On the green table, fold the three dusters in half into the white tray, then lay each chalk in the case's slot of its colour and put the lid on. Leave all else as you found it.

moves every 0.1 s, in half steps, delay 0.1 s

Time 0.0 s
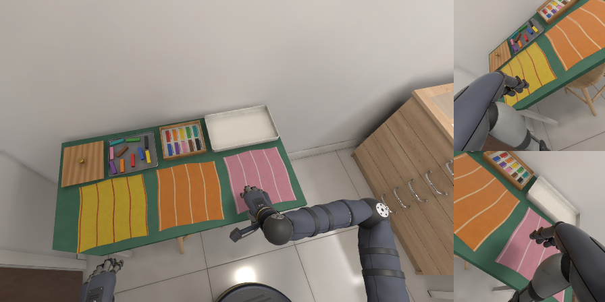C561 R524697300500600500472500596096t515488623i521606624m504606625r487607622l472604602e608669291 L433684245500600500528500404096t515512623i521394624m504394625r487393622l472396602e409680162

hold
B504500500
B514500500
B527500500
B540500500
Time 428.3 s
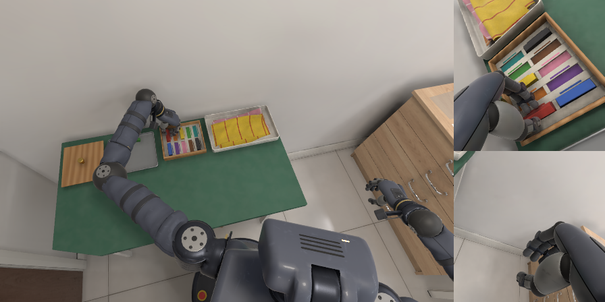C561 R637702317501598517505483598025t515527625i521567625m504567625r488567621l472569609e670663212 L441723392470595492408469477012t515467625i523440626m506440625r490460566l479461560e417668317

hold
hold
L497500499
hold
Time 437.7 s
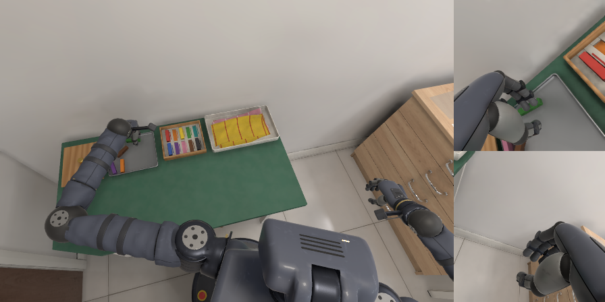C561 R637702317501598517505483598025t515527625i521567625m504567625r488567621l472569609e670663212 L410715377494599489524491403021t514471624i524435626m506435625r490460566l479461560e402659281

L475500488506464500500
L475500488506464498500
L476502487506464498500
L477502489506466500500
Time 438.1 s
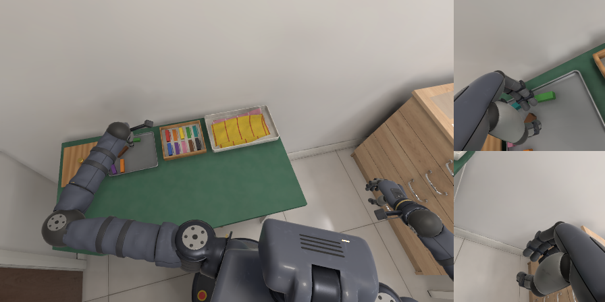C561 R637702317501598517505483598025t515527625i521567625m504567625r488567621l472569609e670663212 L405715375497600493550495413021t514471624i524435626m506435625r490460566l479461560e401658278

L475502490504466501500
L475504490504466501500
L473510488506468498500
L469516485506470498500
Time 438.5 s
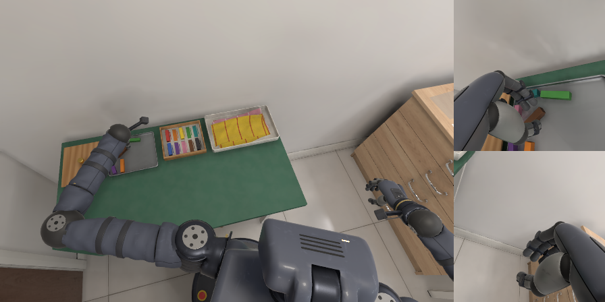C561 R637702317501598517505483598025t515527625i521567625m504567625r488567621l472569609e670663212 L399716373499600497570499429021t514471624i524435626m506435625r490460566l479461560e401657277

L472520486504474501500
L480522490503478501500
L489526493
L495528498500496500500
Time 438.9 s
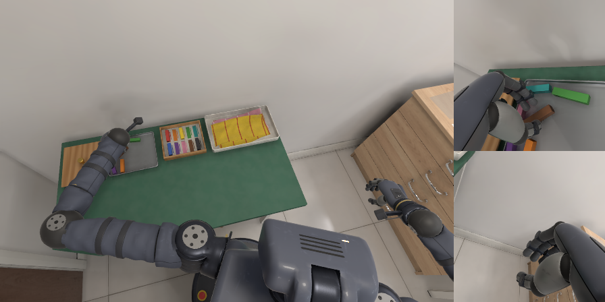C561 R637702317501598517505483598025t515527625i521567625m504567625r488567621l472569609e670663212 L394721370500600500582500443021t514471624i524435626m506435625r490460566l479461560e401657277

L497524499
L500516500
L500508500
hold
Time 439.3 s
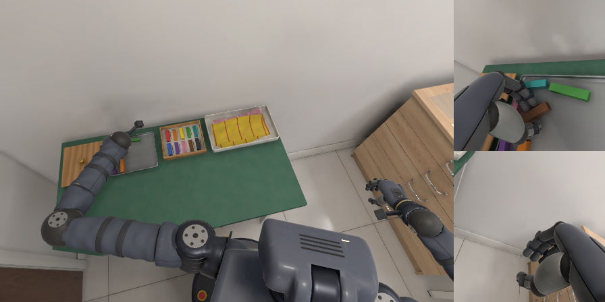C561 R637702317501598517505483598025t515527625i521567625m504567625r488567621l472569609e670663212 L394725370500600500583500444021t514471624i524435626m506435625r490460566l479461560e401657278

hold
Lt501495500i500505500m500505500
Lt501494500i500506500
Li500506500m500506500
Lt500495500i500506500m500506500
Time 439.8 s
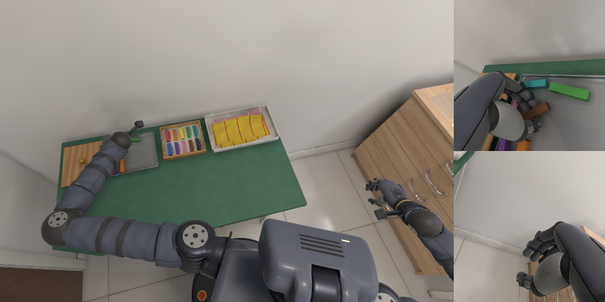C561 R637702317501598517505483598025t515527625i521567625m504567625r488567621l472569609e670663212 L394725370500600500583500444013t515467625i524439626m506439626r490460566l479461560e401657278

Lt500499499i500502499m500501499
Lt500494498i499503498m500502498l500500499
Lt501489496i499504498m500503497r500500497l500500497
Lt501487496i499505498m499505498l501500497
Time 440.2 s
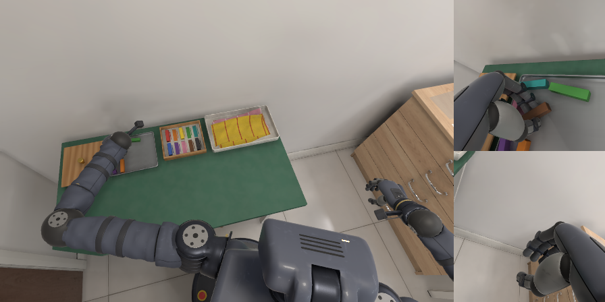C561 R637702317501598517505483598025t515527625i521567625m504567625r488567621l472569609e670663212 L394725370500600500583500444011t515467624i524441625m507441625r490460566l478461559e401657278

Lr500500497
Lt501489497r500500497l501499498
Lm500505498l501500498
Lr500500497l500500498
Lr500500497l500500498
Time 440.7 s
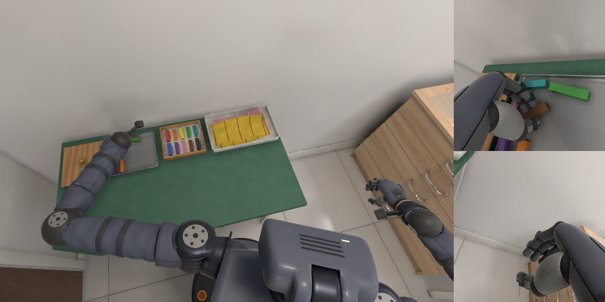C561 R637702317501598517505483598025t515527625i521567625m504567625r488567621l472569609e670663212 L394725370500600500583500444010t515466624i524441625m506441625r490460561l479460555e401657278

L500498500
L500492500r500499498l500499498
L500482500
L504474499500502500500
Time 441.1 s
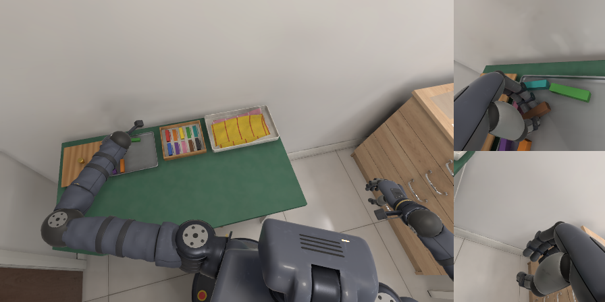C561 R637702317501598517505483598025t515527625i521567625m504567625r488567621l472569609e670663212 L394724370500600500583500444010t515466624i524441625m506441625r491460558l479460553e401657278

L508470499500506500500r499499499l500499498
L516474503500514500500e498504488
L525482504500524500500
L534486505500530500500t502489497r500499499
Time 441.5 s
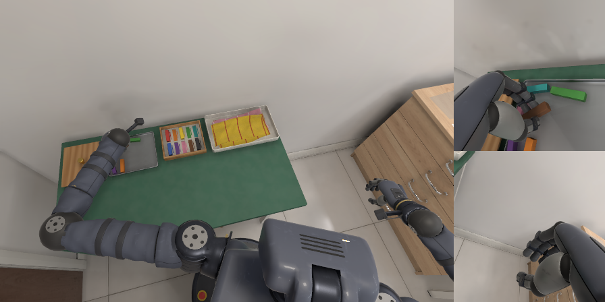C561 R637702317501598517505483598025t515527625i521567625m504567625r488567621l472569609e670663212 L396718370500600500578500437010t515466624i524441625m506441625r490459557l478458551e401657276

L537486504500534500500
L540484505499538498500
L542484505499538498500
L542488505500538500500
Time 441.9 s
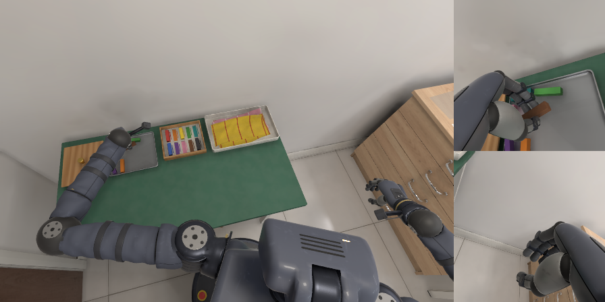C561 R637702317501598517505483598025t515527625i521567625m504567625r488567621l472569609e670663212 L405715371500600499558500419010t515466624i524441625m506441625r490458556l478458551e401656273

L542492505502538499500
L540496505502538499500
L538498506500538500500
L538500506499538498500
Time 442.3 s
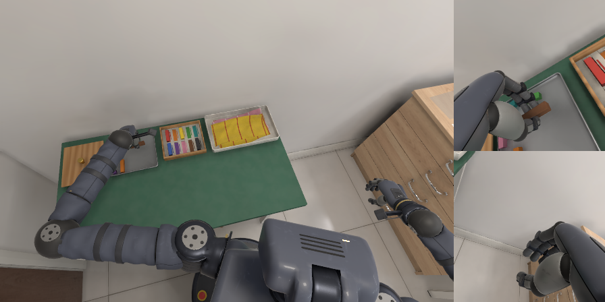C561 R637702317501598517505483598025t515527625i521567625m504567625r488567621l472569609e670663212 L414714373499600500532500405010t515466624i524441625m506441625r490458556l478458551e401656272

L540502505499538498500
L539500503500536500500e499510504
L539500503500536500500
L538500506500538500500
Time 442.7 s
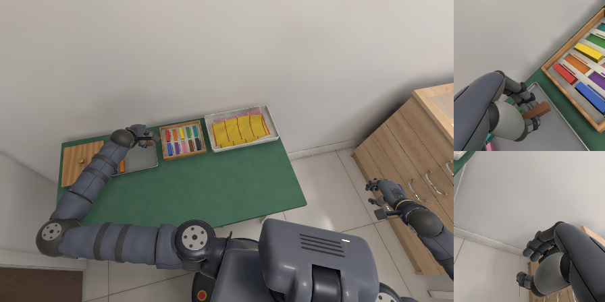C561 R637702317501598517505483598025t515527625i521567625m504567625r488567621l472569609e670663212 L422714374499600500504500400010t515466624i524441625m506441625r490458556l478458551e401657272

L538500506500538500500
L540500505501538497500
L538498506499538498500
L538500506500538500500
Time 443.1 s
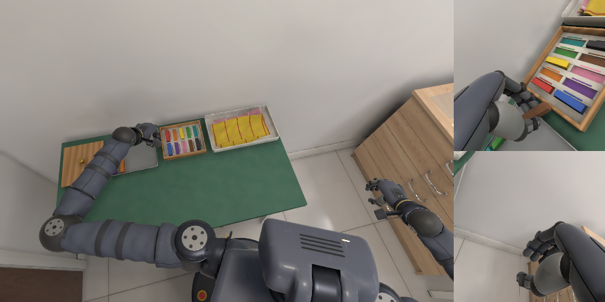C561 R637702317501598517505483598025t515527625i521567625m504567625r488567621l472569609e670663212 L431714375500600500475500403010t515466624i524441625m506441625r490458556l478458551e401658275

L540500505500538500500
L539500503500538500500
L537500504500538500500
L538500506500536500500
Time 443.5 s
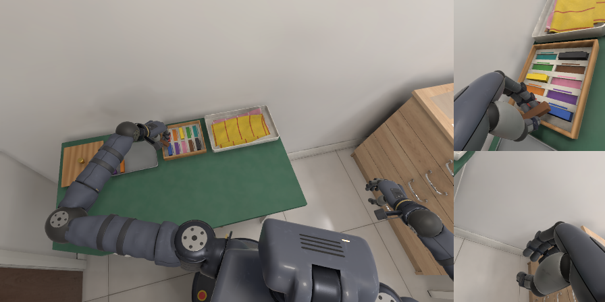C561 R637702317501598517505483598025t515527625i521567625m504567625r488567621l472569609e670663212 L440714376499600500448500415010t515466624i524441625m506441625r490458556l478458551e402659280

L538500506499536498500
L540500505499538498500
L540498505500538500500
L539498503500538500500
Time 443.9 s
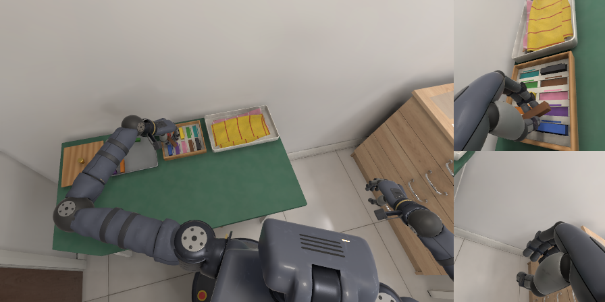C561 R637702317501598517505483598025t515527625i521567625m504567625r488567621l472569609e670663212 L449714377500600500426500433010t515466624i524441625m506441625r490458556l478458551e403661288

L537502504500538500500
L544508506500536500500
L549512506500534500500
L549516506500532500500
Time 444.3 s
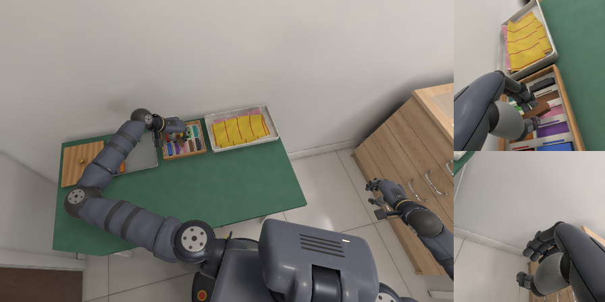C561 R637702317501598517505483598025t515527625i521567625m504567625r488567621l472569609e670663212 L458715378500600500410500457010t515466624i524441625m506441625r490458556l478458551e405663296

L542518506500526500500
L531520504500518500500
L518522502500510500500
L508522499
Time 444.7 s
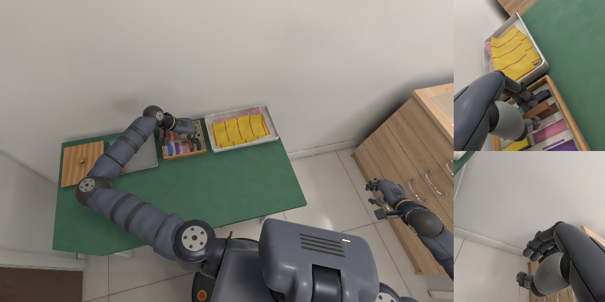C561 R637702317501598517505483598025t515527625i521567625m504567625r488567621l472569609e670663212 L466719379500600500404500473010t515466624i524441625m506441625r490458556l478458551e409665304

L502518499500502500500
hold
L500502500
hold
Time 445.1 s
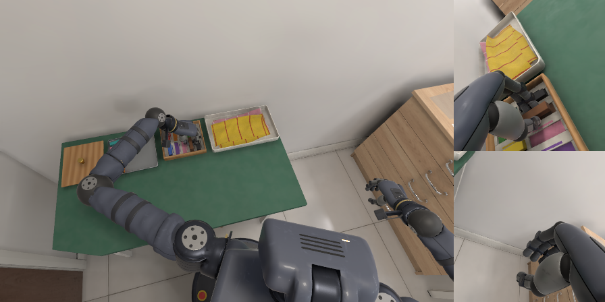C561 R637702317501598517505483598025t515527625i521567625m504567625r488567621l472569609e670663212 L467722379500600500403500475010t515466624i524441625m506441625r490458556l478458551e410666306

hold
L499500498
L501500496500502500500
L501500496
L501502497
L500504500
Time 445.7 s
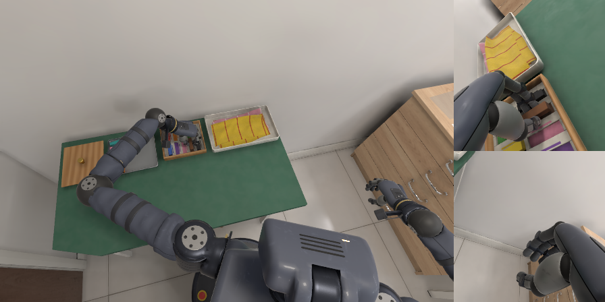C561 R637702317501598517505483598025t515527625i521567625m504567625r488567621l472569609e670663212 L467723379500600500403500476010t515466624i524441625m506441625r490458556l478458551e409666305

L500504500
L500504500
hold
hold
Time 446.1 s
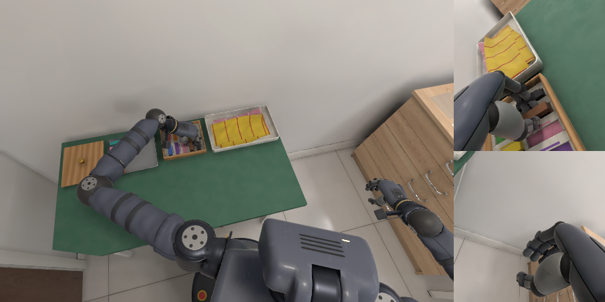C561 R637702317501598517505483598025t515527625i521567625m504567625r488567621l472569609e670663212 L467723379500600500403500476010t515466624i524441625m506441625r490458556l478458551e410666305

L500502500
L499504498t500492498i499504499m500504499r500499500
Lt500497500i500501500m500501500
Lt500501500i500499500m500499500r500501500
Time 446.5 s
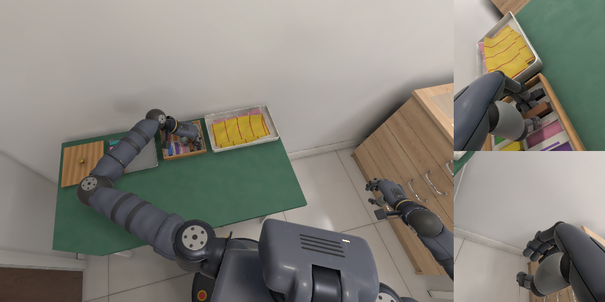C561 R637702317501598517505483598025t515527625i521567625m504567625r488567621l472569609e670663212 L467724379500600500403500476010t515466624i524441625m506441625r490458556l478458551e409666305

Lt500502500i500498500m500497500r500501500
Li500497500
Li500498500
Lm500497501
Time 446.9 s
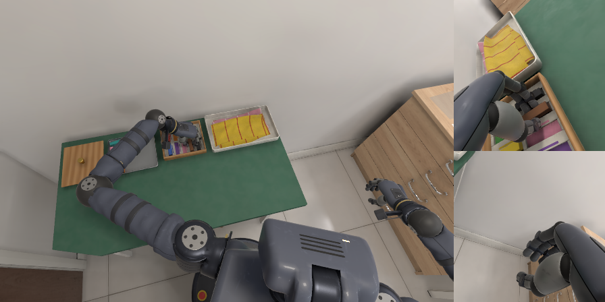C561 R637702317501598517505483598025t515527625i521567625m504567625r488567621l472569609e670663212 L467724378500600500403500476014t515469625i524439625m506441624r490458556l478458551e409666305

Lm500496501
hold
Lm500496501
L501500502
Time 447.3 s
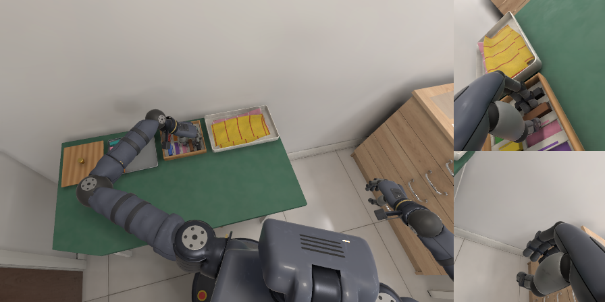C561 R637702317501598517505483598025t515527625i521567625m504567625r488567621l472569609e670663212 L467724378500600500403500476015t515468625i524438625m506439624r490458556l478458551e409666305

hold
L503498501
L502494499m500496502
L500492500
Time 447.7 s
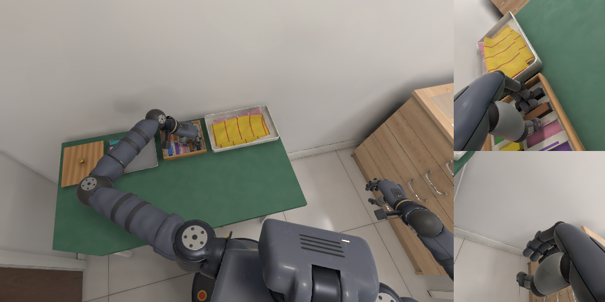C561 R637702317501598517505483598025t515527625i521567625m504567625r488567621l472569609e670663212 L467723378500600500403500476016t515468625i524438625m506438625r490458556l478458551e409666305

L500488500
L500484500m500501500r500500501l500500501
L500478500t500501500m500502499r500500503l500501503
L500474500r500501504l501503504
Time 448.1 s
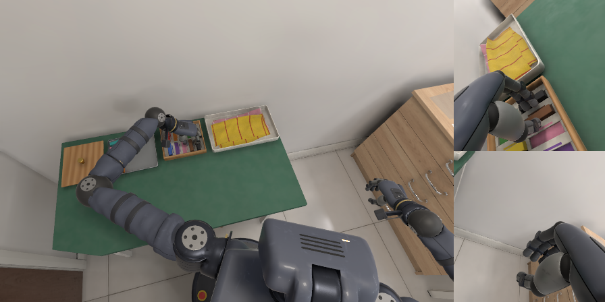C561 R637702317501598517505483598025t515527625i521567625m504567625r488567621l472569609e670663212 L467720378500600500403500476017t515468625i524438625m506435626r490458557l478458551e409666305

L500474500r500501507l501502505
L500476500l500501503
L500486500i500499500r500500504l500500502
Lr500500502l500500502
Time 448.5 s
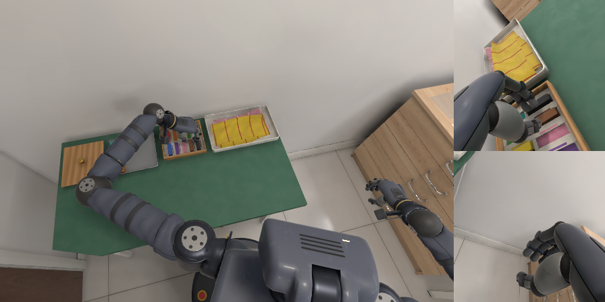C561 R637702317501598517505483598025t515527625i521567625m504567625r488567621l472569609e670663212 L467715379500600500403500476017t515469625i524438625m506437625r490460564l478461556e409665305

Lr500500502
Ll500500502
L497500499
L492500496
L485500494t500501500
L478498493
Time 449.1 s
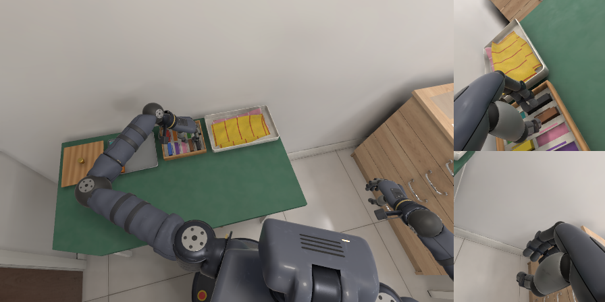C561 R637702317501598517505483598025t515527625i521567625m504567625r488567621l472569609e670663212 L466715378500600500403500476017t515469625i524437625m506437625r490460566l478461559e409665304

L471498489i500499500m500499500
L461498486
L454496484t500502500i500498500m500498500
L447496480
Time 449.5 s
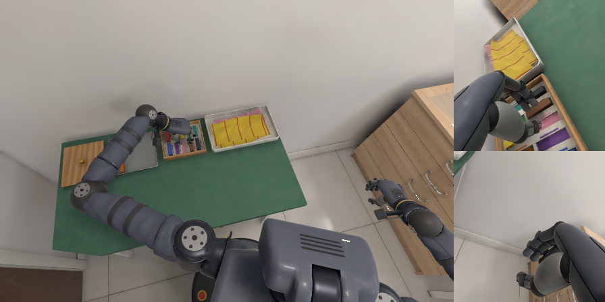C561 R637702317501598517505483598025t515527625i521567625m504567625r488567621l472569609e670663212 L460715376500600500403500476019t515470625i524436625m506436625r490459566l478461559e407664300

L439498477
L432500475
L428502474
L428502474e488496466
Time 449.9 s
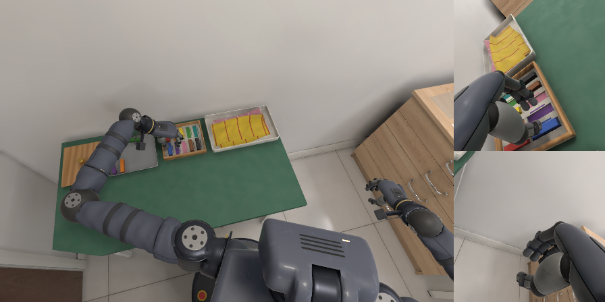C561 R637702317501598517505483598025t515527625i521567625m504567625r488567621l472569609e670663212 L446714371500600500403500476022t515472625i524435625m506435625r490459566l478461559e404662292

L427502472e491500467
L427502472e493498467
L427502472e494498477
L428502474
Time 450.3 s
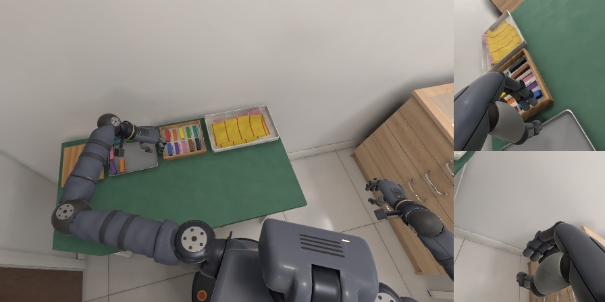C561 R637702317501598517505483598025t515527625i521567625m504567625r488567621l472569609e670663212 L430715365500600500403500476022t515472625i524435625m506435625r490459566l478461559e402661285

L428502474
L427502472
L429504474
L435510476
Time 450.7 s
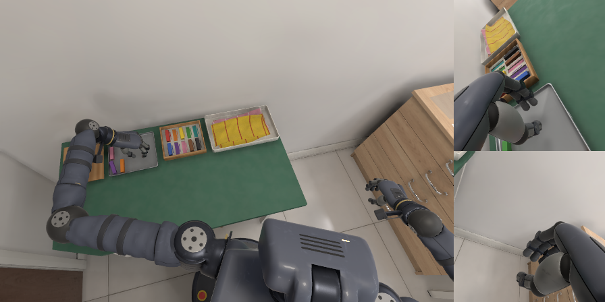C561 R637702317501598517505483598025t515527625i521567625m504567625r488567621l472569609e670663212 L414715359500600500403500476022t515472625i524435625m506435625r490459566l478461559e401660280

L442516478
L451520481
L461524486
L476528491
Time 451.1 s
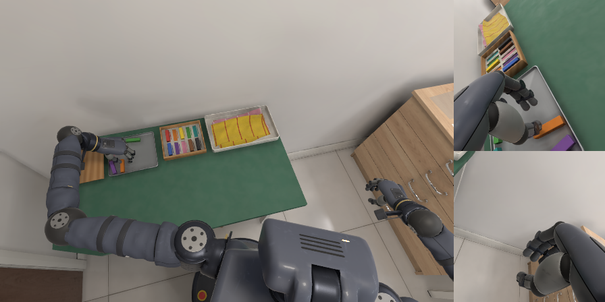C561 R637702317501598517505483598025t515527625i521567625m504567625r488567621l472569609e670663212 L401718354500600500403500476022t515472625i524435625m506435625r490459566l478461559e401660279

L490530497
L497524499
L500516500
hold
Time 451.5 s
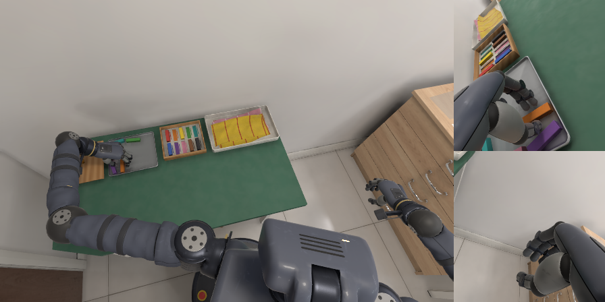C561 R637702317501598517505483598025t515527625i521567625m504567625r488567621l472569609e670663212 L397724353500600500403500476022t515472625i524435625m506435625r490459566l478461559e401661280

L500502500
hold
hold
Lt500494500i500504500m500504500
Lt500493500i500505500m500505500
